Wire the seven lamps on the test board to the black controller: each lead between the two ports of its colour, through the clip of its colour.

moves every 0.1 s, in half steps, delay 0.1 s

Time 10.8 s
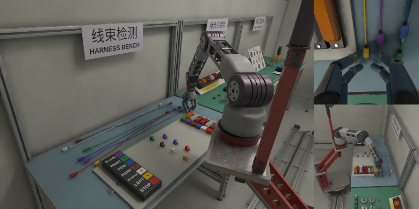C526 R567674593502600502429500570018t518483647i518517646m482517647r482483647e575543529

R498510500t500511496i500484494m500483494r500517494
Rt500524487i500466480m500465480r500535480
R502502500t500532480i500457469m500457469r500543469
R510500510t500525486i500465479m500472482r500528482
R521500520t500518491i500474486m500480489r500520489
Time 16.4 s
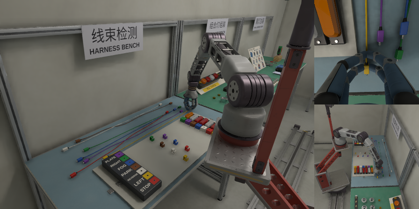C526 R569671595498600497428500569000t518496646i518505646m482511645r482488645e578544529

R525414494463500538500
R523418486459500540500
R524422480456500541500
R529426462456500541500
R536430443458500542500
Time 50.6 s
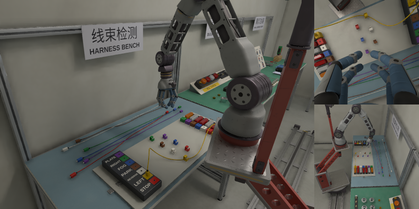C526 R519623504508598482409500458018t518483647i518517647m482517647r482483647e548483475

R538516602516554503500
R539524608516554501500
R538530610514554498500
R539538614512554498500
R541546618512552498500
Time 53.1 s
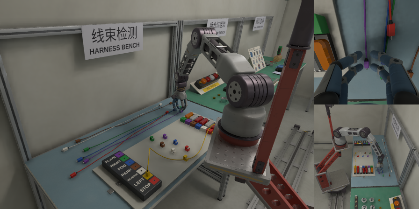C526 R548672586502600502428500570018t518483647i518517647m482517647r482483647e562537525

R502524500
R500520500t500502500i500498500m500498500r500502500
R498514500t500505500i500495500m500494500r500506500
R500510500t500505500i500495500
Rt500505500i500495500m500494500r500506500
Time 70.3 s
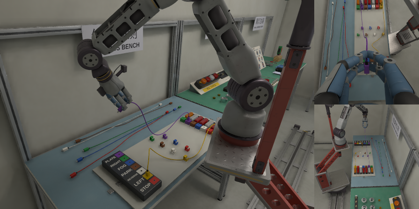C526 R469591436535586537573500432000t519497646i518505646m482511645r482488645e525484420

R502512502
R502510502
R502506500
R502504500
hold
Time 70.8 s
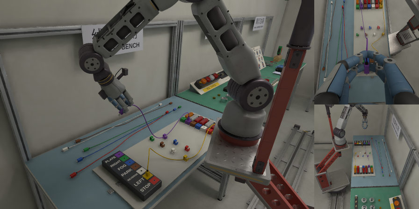C526 R470594436535586537573500432000t519497646i518505646m482511645r482488645e524485420

hold
hold
hold
hold
R500506498
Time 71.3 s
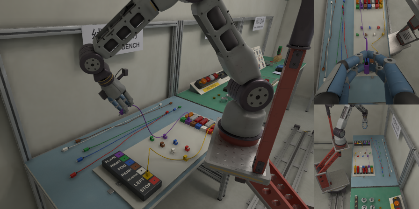C526 R470594436535586537573500432000t519497646i518505646m482511645r482488645e524485420

R503510496
R505512497
R505512497
R502514498
R500514500
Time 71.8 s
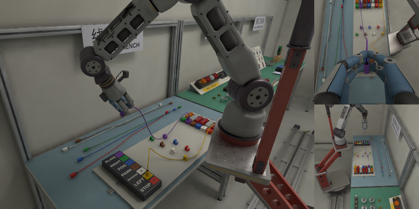C526 R471596436535586537573500432000t519497646i518505646m482511645r482488645e523485420

R495510505
R490508509
R488508510
R486506512
R486504512
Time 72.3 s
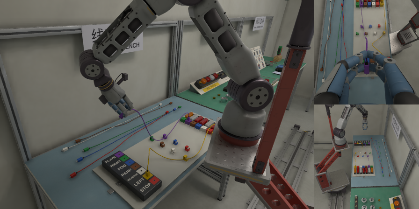C526 R469599437535586537573500432000t519497646i518505646m482511645r482488645e521487421

R486504512
R488506510
R488506512
R488510510
R488514508
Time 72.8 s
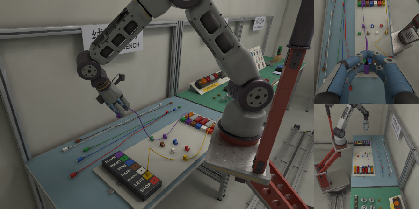C526 R466600440535586537573500432000t519497646i518505646m482511645r482488645e518489422

R491518505
R495522505
R493526507
R492528509
R495518505
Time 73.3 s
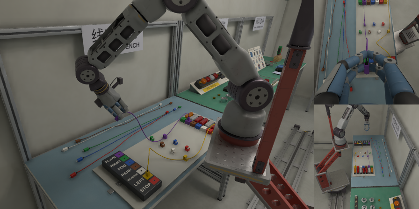C526 R464605442535586537573500432000t519497646i518505646m482511645r482488645e515492423

hold
hold
hold
hold
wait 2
R494516501507500495500
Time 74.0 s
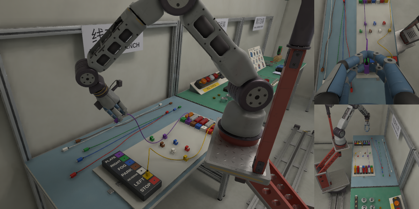C526 R463608442535586537573500432000t519497646i518505646m482511645r482488645e513494423

R486536502514498488500
R471566503524498478500
R465588504531498471500
R461606505536496468500
R464608506538496466500
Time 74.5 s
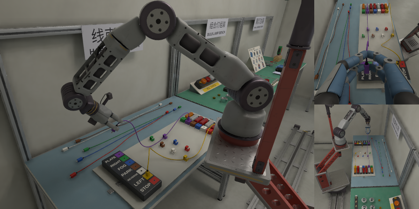C526 R457622443548571552574500432000t519497646i518505646m482511645r482488645e500511419

R474604510539496464500
R487598514541496464500
R503582521538498468500
R513570520533498471500
R517554519526498478500
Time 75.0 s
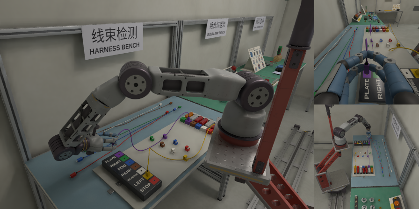C526 R454645448563532571575500434000t519497646i518505646m482511645r482489645e483557413

R514544515521498483500
R510534512514500488500
R510530510510500490500
R507516505
hold
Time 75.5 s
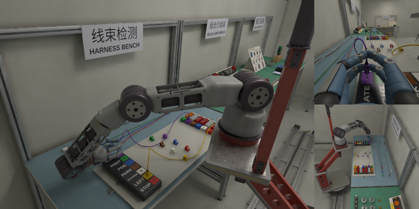C526 R457654451566513574575500434000t519497646i518505646m482511645r482489645e483579413

R500500500502500500500
hold
hold
hold
hold
R498504500
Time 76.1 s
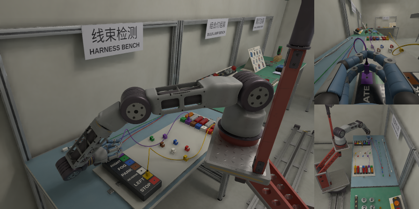C526 R457655451566512575575500434000t519497646i518505646m482511645r482489645e483581413

R498508498
R498512498
R500512500
R502512502
R501510504
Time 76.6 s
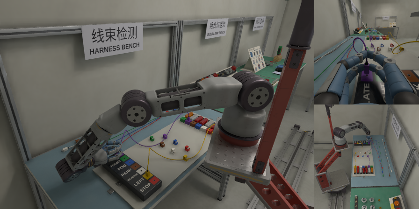C526 R457657451566512575575500434000t519497646i518505646m482511645r482489645e483584413

R502508502
R498506500
R497506495
R495508495
R496512497
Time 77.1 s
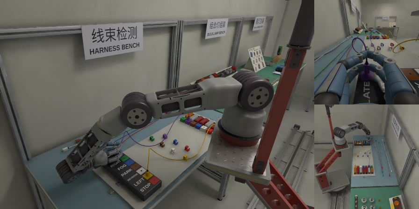C526 R457658451566512575575500434000t519497646i518505646m482511645r482489645e484586413

R498514500
R498516500
R498514500
hold
hold
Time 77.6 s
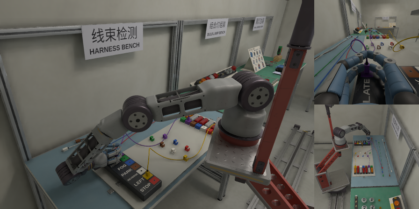C526 R457660450566511574575500434000t519497646i518505646m482511645r482489645e484590413

hold
R500506500t499540466i500447444m500448451r500551452
R500502500t499529478i500457464m500457468r500542469
Rt499506494i500486490m500482492r500517492
R498500500498500502500t500489501i500509500m500503501r500497501
R493492495493500507500t500488501i500511500m500505501r500495501
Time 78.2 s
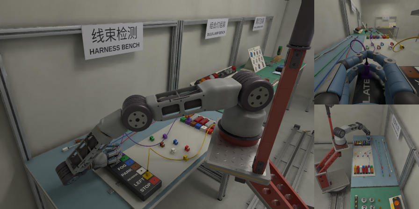C526 R457660450566512575575500434000t519495645i518505646m482512646r482488645e484589413

R488482488486500512500t500492502i500507502m500500501r500500501
R481460481476502522500t500494501i500506501m500502500r500498501
R479442480469508529500i500504500m500502500r500498500
R489422496466516535500
R502414514466526535500i500502500
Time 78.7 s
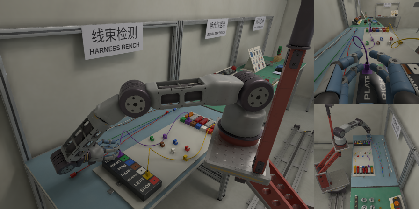C526 R453653447564532570574500433015t519483647i518515647m482516647r482485647e482570413

R511406530467532537500
R516408537472534536500
R521414542476536536500
R522424548478540535500
R527438555482544532500
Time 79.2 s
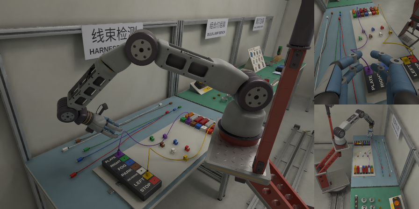C526 R456632453562568540554501416018t519483647i518517646m482517647r482483646e489529428

R530452562487546528500
R533464567491548527500
R535474569494550525500
R538484573496552522500
R540492576501554520500
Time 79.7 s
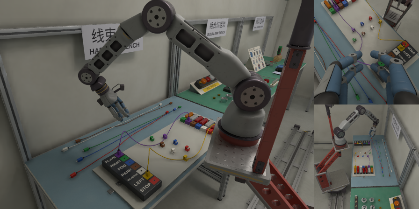C526 R464620468551586508515500401018t519483647i518517646m482517647r482483646e504508447

R542498578503554519500
R542504576504554515500
R542506578504554515500
R542506578506554515500
R542506578508554514500
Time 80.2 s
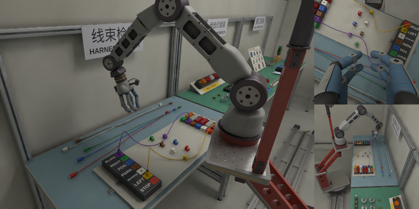C526 R474620488535593488467500406018t519483647i518517646m482517647r482483646e516501463

R542508576508554512500
R542506576510554512500
R544506576510554512500
R542508576512552510500
R542508578513552508500
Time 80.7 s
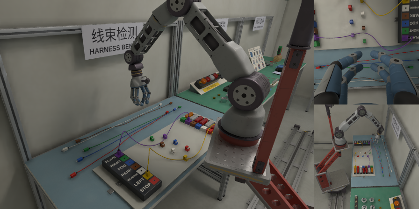C526 R484622508516597482426500433018t519483647i518517646m482517647r482483646e528497476

R542510578515554507500
R543516580513556504500
R545520581513554504500
R544524585514554502500
R546530587516554501500
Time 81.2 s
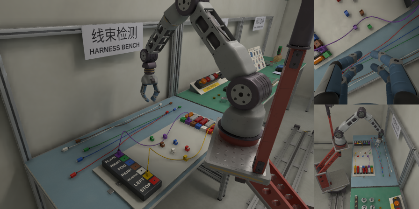C526 R495626529503599489403500475018t519483647i518517646m482517647r482483646e537497485

R547538591514554500500
R551550594512554500500
R554560600511554498500
R552572600509550497500
R552580598507544497500
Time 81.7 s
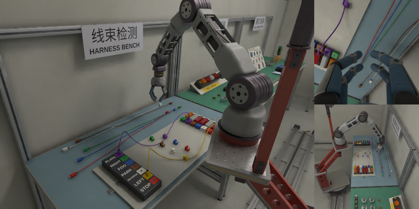C526 R508637553500600499403500524018t519483647i518517646m482517647r482483646e542506499

R547582591504538499500
R543576582502534498500
R532566560502526498500
R522558540502518498500
R510550522504510501500
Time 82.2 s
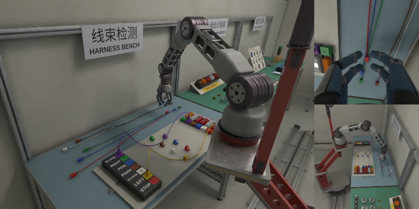C526 R519656575502600502416501554018t519483647i518517646m482517647r482483646e547526514

R508544514502506500500
R503540507
R501536504
R500520500
R500506500
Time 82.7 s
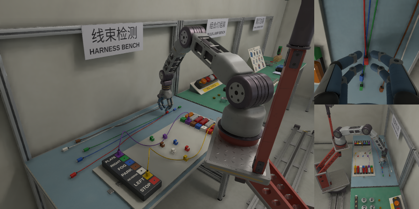C526 R521668579502600502419500559018t519483647i518517646m482517647r482483646e547536519

hold
hold
R500512500
R502524498500498500500
R502530498500496500500
R502528498
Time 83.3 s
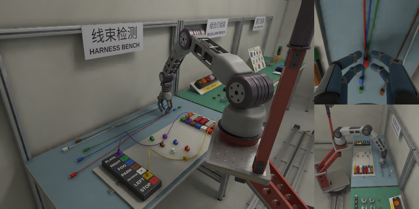C526 R521671579502600503419500558018t519483647i518517646m482517647r482483646e546539519

R500524500
R500520500
R500512500
R500506500
hold
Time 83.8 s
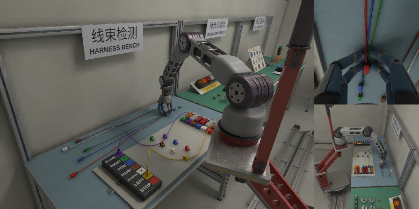C526 R521676579502600503418500557018t519483647i518517646m482517647r482483646e546543521

Rt500504500i500497500m500496500r500503500
Rt500509497i500488496m500487496r500512496
Rt500526487i500464480m500464479r500535480
Rt500537473i500451459m500450458r500550459
Rt500530480i500460468m500454464r500546465
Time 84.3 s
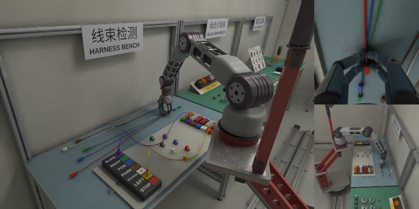C526 R521677579502600503418500557000t519491644i518507643m482512645r482488645e546543521

Rt500523486i500469479m500461474r500539474
R500494500t499518491i500477487m500468482r500531482
R502486498t499512495i500485493m500476489r500524489
R509484493i500486493r500523489
R521490485t499511495i500488494m500478490r500521490
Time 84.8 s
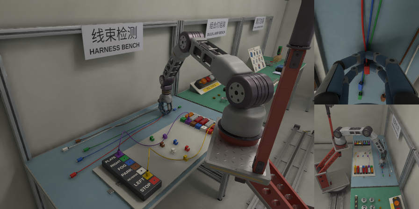C526 R522675578502600503418500557000t519492645i518504642m482512646r482488645e546542520

R528498480t499508496i500492497m500483493r500517493
R530504479t499505498i500496499m500487495r500513495
R523512484t499503499i500499500m500490497r500510497
R512516492t500502499i500501501m500492498r500508498
R502516498t500501499i500502501m500493498r500506498
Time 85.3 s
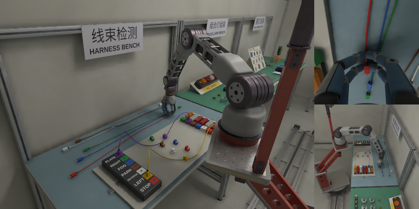C526 R528675574502600503418500557000t518491645i518505643m482513646r482487646e549538520

R500510500i500502501m500494498r500506498
Rt500499500i500503501m500495498r500505498
Rt500496502i500507503m500501500r500501500
Rt500500502i500502503m500500501
Rt500502501i500499502m500500501
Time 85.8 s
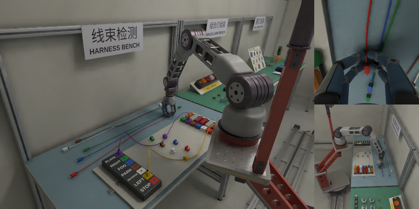C526 R528677574502600503418500557004t519490646i518510646m482513647r482487647e549539520

Rt500504501i500497501m500499500r500501500
Rt500505500i500495500
Rt500505500i500495500
Rt500507499i500494499m500499499
Rt500507499i500493499
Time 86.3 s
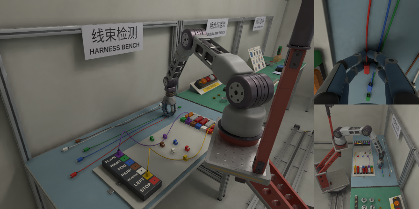C526 R528676574502600503418500557000t519492648i518508648m482514647r482486647e549539520

Rt500512494i500484492m500485494r500515494
Rt500529481i500461473m500461476r500539476
Rt500542466i500447448m500447454r500553454
Rt500544461i500445440m500445446r500554446
Rt499541463i500448444m500446447r500554447
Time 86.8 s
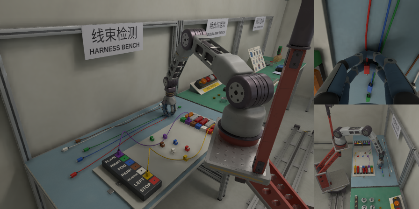C526 R528677574502600502418500557000t519496646i518505646m482512646r482489646e549539521

hold
Ri500448445r500553448
hold
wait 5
R507486507498500502500
R516466515493500505500
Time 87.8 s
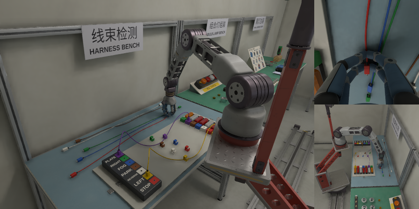C526 R528677574502600502418500557000t519496646i518505645m482512646r482489646e549539521

R528440525484500511500
R542426529475500516500
R559420532465500525500
R570422530458500529500m500446448
R574424529454500533500
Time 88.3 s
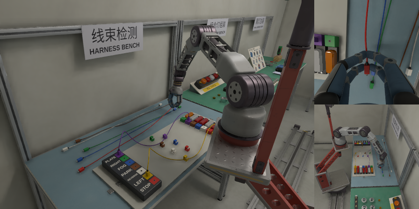C526 R538660580488598482418500557000t519496646i518505645m482512646r482489646e561535523

R577424525454500535500
R583428512454502535500
R590434493454502533500
R594450457457504529500
R596466425463506526500
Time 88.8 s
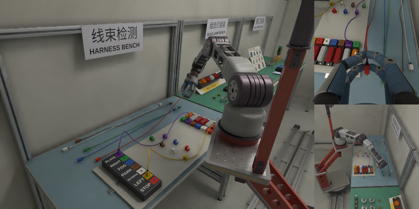C526 R559641581462576447418500558000t519496646i518505645m482512646r482489646e583548531

R588480397472508520500
R582492388479508515500
R577498381482508513500
R577500379482508513500
R577500379484508511500
